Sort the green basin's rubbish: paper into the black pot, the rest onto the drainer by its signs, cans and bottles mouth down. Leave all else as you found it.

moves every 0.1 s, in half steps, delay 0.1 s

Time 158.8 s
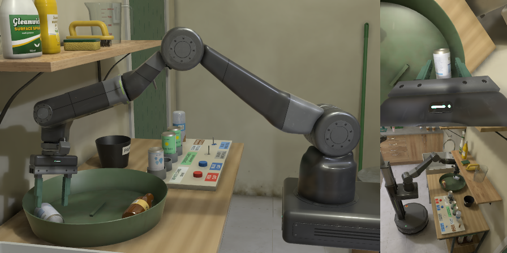C514 R411614509495596473421479442057e497514515

R486540515
R488540513
R491530511
R495520507
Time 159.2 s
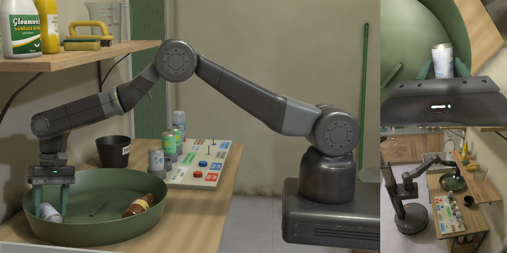C514 R408623512495596473421479442057e493522516

R497510505
R498506504
hold
hold
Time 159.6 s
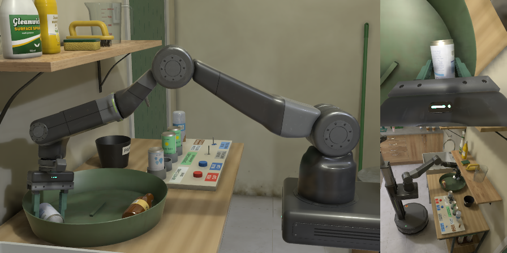C514 R407624512495596473421479442057e492524517

R502498499500500500490
hold
hold
hold
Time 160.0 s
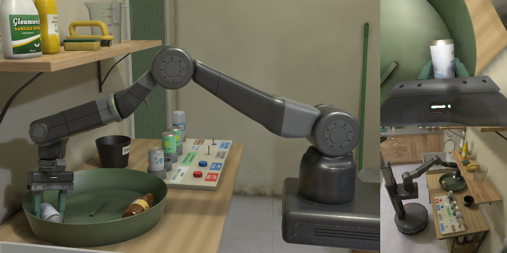C514 R407624512495596473421479442051e492524517

hold
hold
R509482495
R515464490
R521456487500502500500
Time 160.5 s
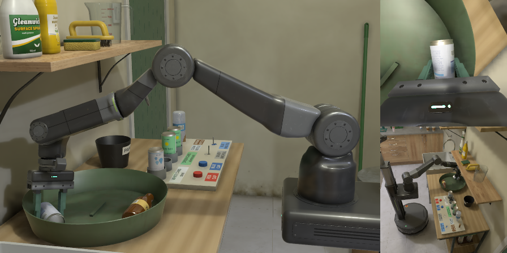C514 R409621511494596473421479442051e494520516

R527460492497506497500
R551460503492516491500
R575458519487530482500
R585460529480546477500
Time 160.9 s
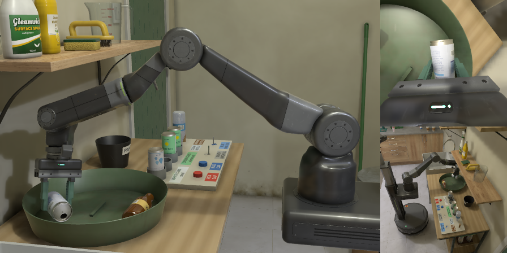C514 R421612512497594467411483457051e500509518

R580464531475558474500
R573468532473564473500
R565470531472566471500
R560472532471568470500
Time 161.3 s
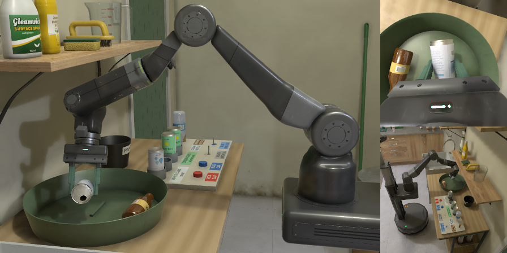C514 R435606519496587451400498505051e508497527

R556472533471568470500
R553470536469566471500
R549468537469564471500
R546468540469564471500
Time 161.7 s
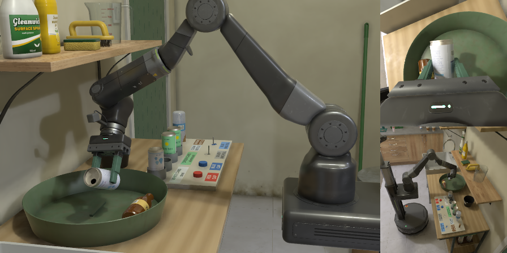C514 R445600525487577438413521545051e516489537

R544468541468564470500
R543468542466564471500
R541468544466564471500
R538468546464564471500
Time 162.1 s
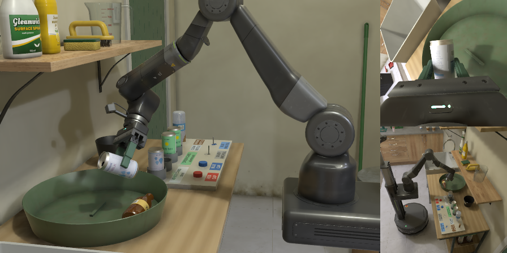C514 R454594535470566431450551570051e525483546

R537468548462562472500
R534468550461562473500
R532468552459560475500
R532470554458560476500
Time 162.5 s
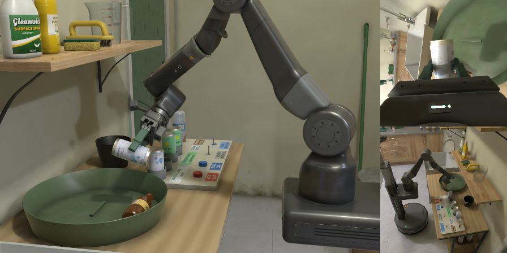C514 R461587545450553432495577564051e535479553

R530472556456560477500
R529472557453558480500
R526472560452558481500
R526474563450558483500
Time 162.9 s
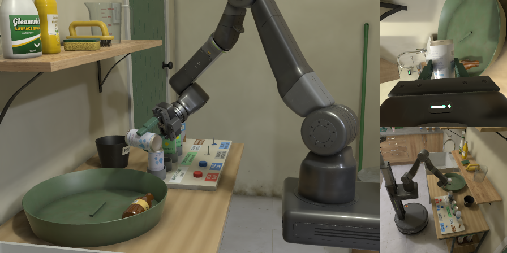C514 R467581560427539445533592522051e544476560

R526476565449556484500
R525480568446554487500
R522482571445554489500
R521488572444552491500
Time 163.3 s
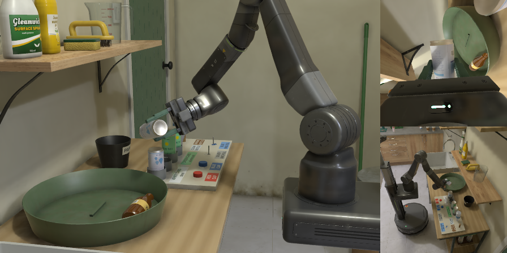C514 R472577575411529464540586470051e552475565

R519494574444550494500
R515502575441550496500
R511508576439548498500
R508518576439544500500
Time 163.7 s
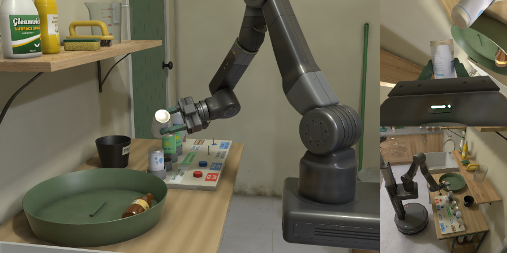C514 R475578592403520487523561424051e555477573

R505526575438544502500
R499536575439542503500
R497546572440538505500
R493558568449532505500
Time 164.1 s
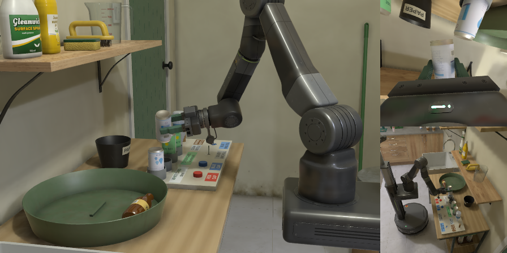C514 R475585606402517505499526403051e553485584

R492564560459526504500
R493562541470518502500
R497552524482510500500
R498534510490504498500
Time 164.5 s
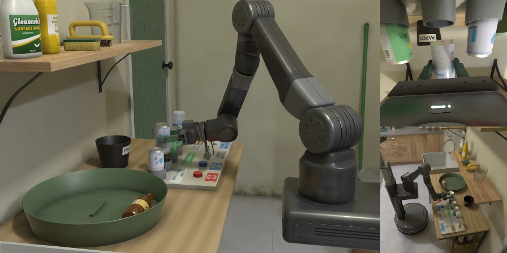C514 R473598616403517515485502401051e549497594

R501520502496502498500
R502506499
hold
hold
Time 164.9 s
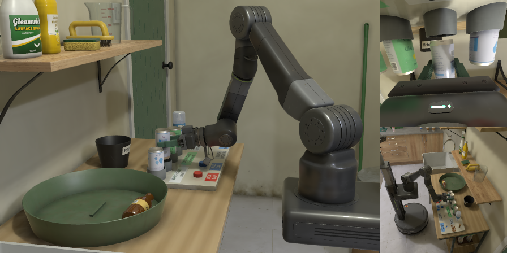C514 R473601616403518515484500401051e548499595

hold
hold
hold
R500498494
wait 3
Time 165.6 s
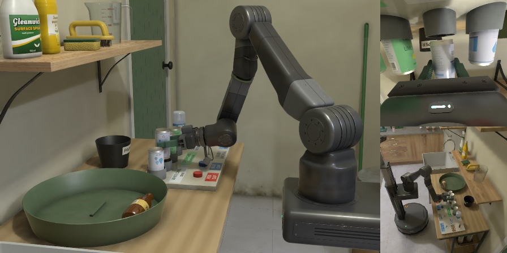C514 R473601616403518515484500401051e548498595

R499502498
R497504500
R499506498
R502508499
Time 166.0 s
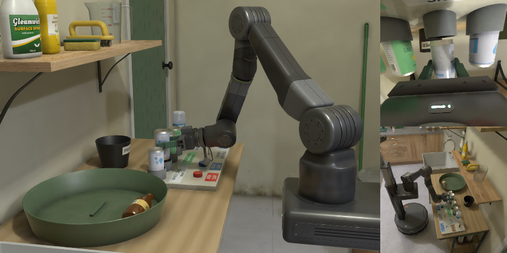C514 R473602616403518515484500401051e547499595

R502514499
R502520499
R500528497
R502532499
